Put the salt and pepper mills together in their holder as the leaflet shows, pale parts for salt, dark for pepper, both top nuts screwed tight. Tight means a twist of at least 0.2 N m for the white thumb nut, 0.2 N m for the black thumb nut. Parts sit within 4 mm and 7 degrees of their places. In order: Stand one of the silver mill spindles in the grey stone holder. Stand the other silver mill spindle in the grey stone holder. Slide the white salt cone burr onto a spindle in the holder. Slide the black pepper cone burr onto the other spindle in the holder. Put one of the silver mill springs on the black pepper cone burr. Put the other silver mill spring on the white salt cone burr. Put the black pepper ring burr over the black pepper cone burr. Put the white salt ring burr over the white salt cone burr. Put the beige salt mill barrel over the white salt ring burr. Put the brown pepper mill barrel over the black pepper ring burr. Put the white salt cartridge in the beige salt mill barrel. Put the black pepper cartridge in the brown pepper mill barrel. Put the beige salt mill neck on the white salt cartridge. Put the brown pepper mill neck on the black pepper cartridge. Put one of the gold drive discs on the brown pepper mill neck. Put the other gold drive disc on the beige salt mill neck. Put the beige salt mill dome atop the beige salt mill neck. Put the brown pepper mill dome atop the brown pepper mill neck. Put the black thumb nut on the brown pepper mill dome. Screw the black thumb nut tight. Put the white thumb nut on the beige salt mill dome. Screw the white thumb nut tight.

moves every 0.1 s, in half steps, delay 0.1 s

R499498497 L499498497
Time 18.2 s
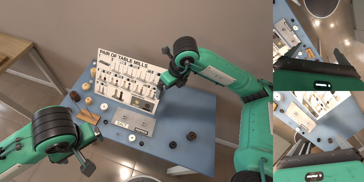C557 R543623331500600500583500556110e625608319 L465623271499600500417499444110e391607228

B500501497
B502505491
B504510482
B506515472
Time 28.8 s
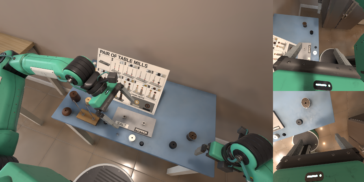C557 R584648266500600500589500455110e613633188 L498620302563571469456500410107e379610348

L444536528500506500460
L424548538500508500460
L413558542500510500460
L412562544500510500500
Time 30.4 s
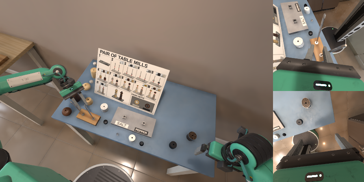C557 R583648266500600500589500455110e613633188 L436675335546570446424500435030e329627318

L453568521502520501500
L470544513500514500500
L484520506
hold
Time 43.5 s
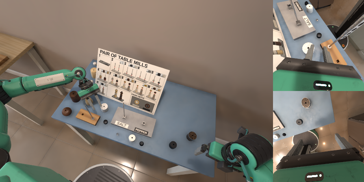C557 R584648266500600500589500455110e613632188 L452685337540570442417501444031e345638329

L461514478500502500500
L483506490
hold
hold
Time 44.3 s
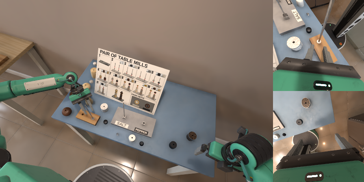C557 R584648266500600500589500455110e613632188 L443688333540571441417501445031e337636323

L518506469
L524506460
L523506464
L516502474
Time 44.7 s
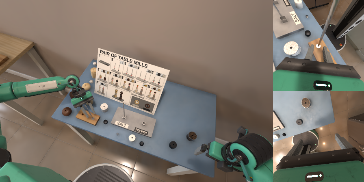C557 R584648266500600500589500455110e613632188 L446690327539571441417501445031e338637324

hold
hold
hold
L499498497500500500470
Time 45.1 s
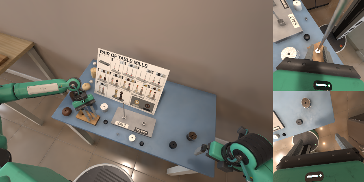C557 R584648266500600500589500455110e613632188 L448690324539571441417501445031e339638324

hold
hold
hold
hold
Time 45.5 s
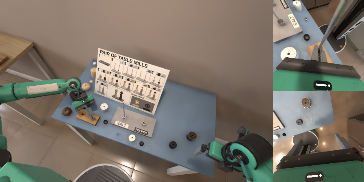C557 R584648266500600500589500455110e613632188 L448690324539571441417501445005e339638324

hold
hold
hold
L500498500
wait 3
L501486498
L503472499
L510466502
L524466506
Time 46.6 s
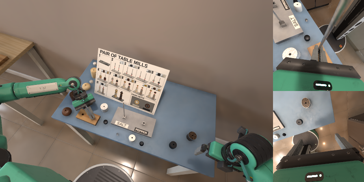C557 R584648266500600500589500455110e613632188 L449688324539571441417500445005e339638324

L553472515e545504536
L580478522500498500500e573516548
L598482526e588522552
L603482529
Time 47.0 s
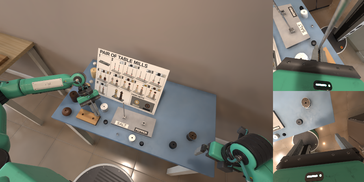C557 R583648266500600500589499455110e613632188 L459682327539571441417500445005e348639331

L606482528501498498500
L608482524
L606488517501496498500
L608492509
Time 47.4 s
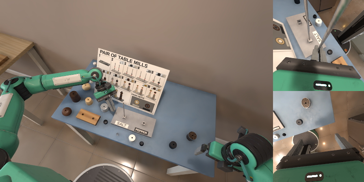C557 R584648266500600500589500455110e613632188 L484678334540571441417500444005e373643342

L603504489
L593512473500498500500
L565516468
L535514472e530504502
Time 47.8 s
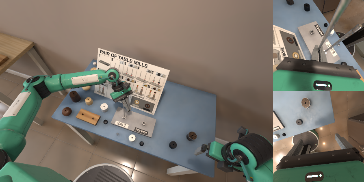C557 R584648266500600500589500455110e613632188 L503679332540571442418500443005e388646345

L510508483e511502500
L501502492
hold
hold
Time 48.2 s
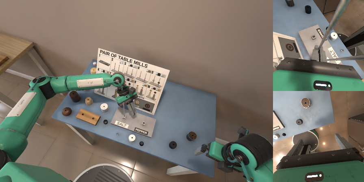C557 R584648266500600500589500455110e613632188 L508681328541571442418500443005e392647345

hold
hold
L496498500
L494498499
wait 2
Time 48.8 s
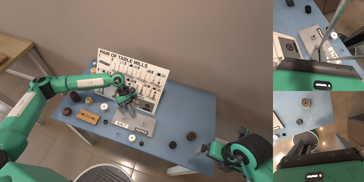C557 R584648266500600500589500455110e613632188 L507681328541571442418500443005e392647345

hold
L514498489
L530498476
L555500461
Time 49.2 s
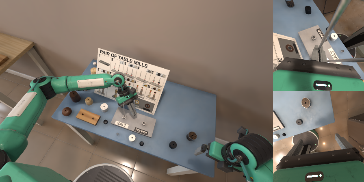C557 R584648266500600500589500455110e613632188 L510681326540571442418500443005e394647345

L568502451
L561506457
L547512464
L536520474
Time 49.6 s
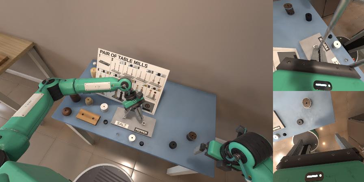C557 R582648267501600500589499455110e613632188 L518681321542568440417502445005e401649345

L529526480
L521522483
L499508497
hold
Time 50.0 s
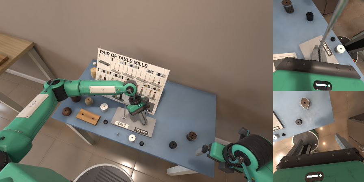C557 R585648265500600500589500455110e613632187 L523685317539572442418499443005e407650345

hold
hold
hold
hold
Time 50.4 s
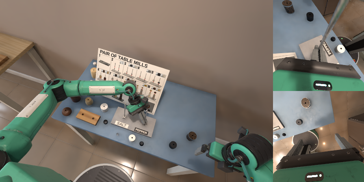C557 R584648266500600500589500455110e613632188 L523685317541571442418500443005e406650344

L495496502
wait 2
L495502502
L495506502
L495510502
L495510502
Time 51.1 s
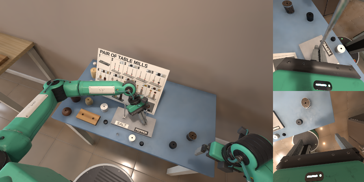C557 R584648266500600500589500455110e613632188 L523686317541570442418500443005e406651344

hold
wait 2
L498498499500500500500
hold
hold
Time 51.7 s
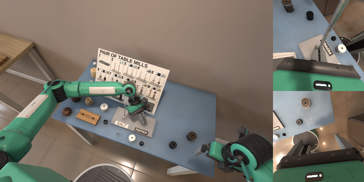C557 R584648266500600500589500455110e613632188 L523687317541570442418500443005e406651344

hold
L496498498500500500526
hold
hold
hold
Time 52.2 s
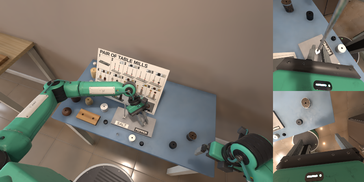C557 R584648266500600500589500455110e613632188 L523687317541570442418500443031e406651344

L493496506
L486492518502500501500
L476484535502496501500
L469474550502490501500
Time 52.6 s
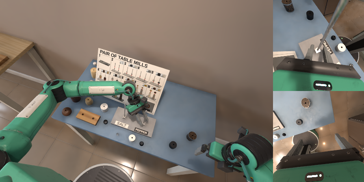C557 R584648266500600500589500455110e613632188 L522686319541571442418500443031e405651344

L468468558504484502516
L474466558505474504500
L479466556505466504500
L481464557505462504500
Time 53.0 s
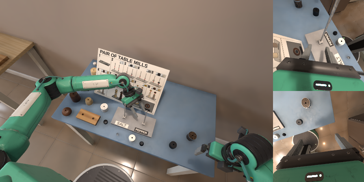C557 R584648266500600500589500455110e613632188 L516681330546573449425500433047e397646346

L473464556505462504500
L460462556505460504500
L448462553503460503500
L439460554501460503500
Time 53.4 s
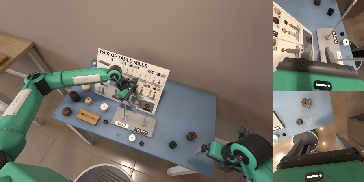C557 R584648266500600500589500455110e613632188 L511674342555576465447501415047e387640346

L431460552501462503500
L424458554501462503500
L419458554499462502500e421464480
L415456554500462500500
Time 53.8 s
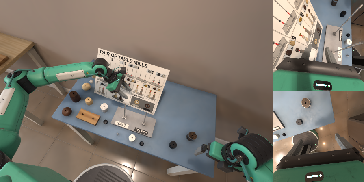C557 R584648266500600500589500455110e613632188 L497665353562577483473500404047e371634344

L414458549500464500500
L422464542500468500500
L437472533500474500500
L454480525500480500500
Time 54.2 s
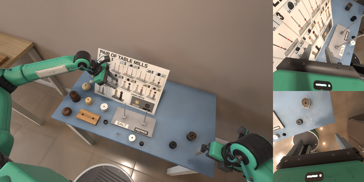C557 R583648266500600500589500455110e613632188 L480657364564577499498500400047e355627338

L454482524500482500500
L440480530500476500500
L425478541500468500500
L419482545500462500500
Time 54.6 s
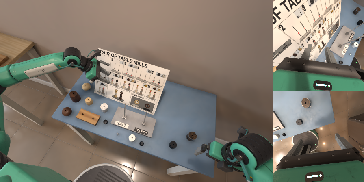C557 R584648266500600500589500455110e613632188 L469653370564577509514500401047e346625333

L421492544501462498500
L426504544503462499500e458484466
L433514542503460499500
L438522540502460496500
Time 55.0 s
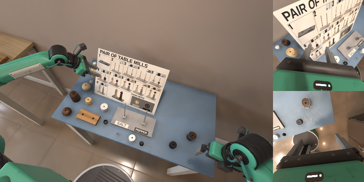C557 R583648266500600500589500455110e613633188 L453652380560576526540500408047e336621325

L442534536502462496500
L447546535503462497500
L454558534503460497500
L462568531503460497500
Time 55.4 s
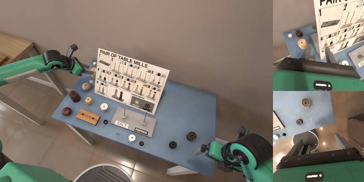C557 R583648266500600500589500455110e613633188 L441659388551574543564500423047e330621319

L467578529503462497500
L473586527505462498500
L479582522505466498500
L487564514503474497500
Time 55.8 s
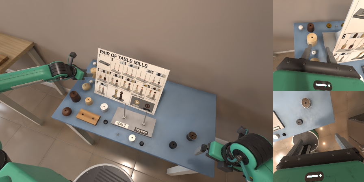C557 R584648266500600500589500455110e613633188 L434675395539572557583500444047e330625318

L492538508503484499500
L497516501
hold
L499498497
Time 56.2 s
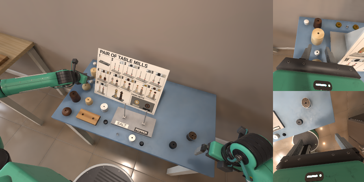C557 R583648266500600500589500455110e613633188 L432685397532571563589500455047e332630320

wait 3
L501498498
L503498497
hold
hold
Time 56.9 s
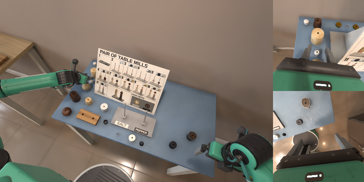C557 R584648266500600500589500455110e613633188 L432685397532571563589500455047e332630320

hold
L498510499
L498524499
L500544500
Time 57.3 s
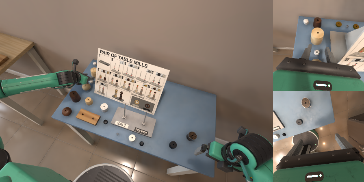C557 R584648266500600500589500455110e613633188 L432686397532571563589500455047e332630320

L502554501e512514508
L500548500
L500530500
L499514497
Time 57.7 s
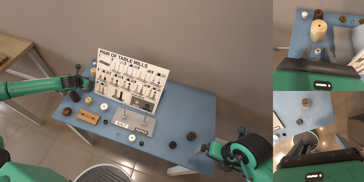C557 R584648266500600500589500455110e613632188 L433696397532571563589500455047e334633321

hold
hold
L499498497500500500463
hold
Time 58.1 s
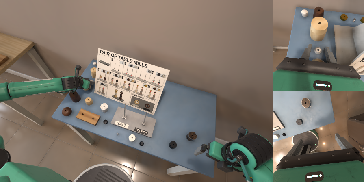C557 R584648266500600500589500455110e613632188 L433698397532571563589500455047e334633321

hold
hold
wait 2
L500482500
L501462498
